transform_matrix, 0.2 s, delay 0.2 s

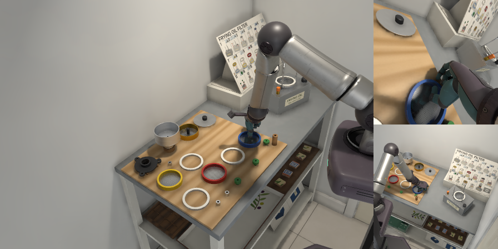R 487 -258 875, 0 0 -100, 38 -92 0, 9, tips 17 30 106, 18 65 107, 7 44 74, -10 40 66, -22 39 59. Base. Camera 198 854 1769, 39 -71 -59, -90 -42 -8
matrix: 0.923 0.384 -0.001 0.487 0.384 -0.923 -0.004 -0.258 -0.002 0.004 -1.000 0.875; gripper: 0.009; thumb: 0.017 0.030 0.106; index: 0.018 0.065 0.107; middle: 0.007 0.044 0.074; ring: -0.010 0.040 0.066; little: -0.022 0.039 0.059
base: 0.000 0.000 0.000

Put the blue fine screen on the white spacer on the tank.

matrix: 0.923 0.384 0.000 0.487 0.384 -0.923 -0.004 -0.258 -0.001 0.004 -1.000 0.871; gripper: 0.004; thumb: 0.017 0.035 0.106; index: 0.018 0.060 0.107; middle: 0.007 0.044 0.073; little: -0.021 0.040 0.059
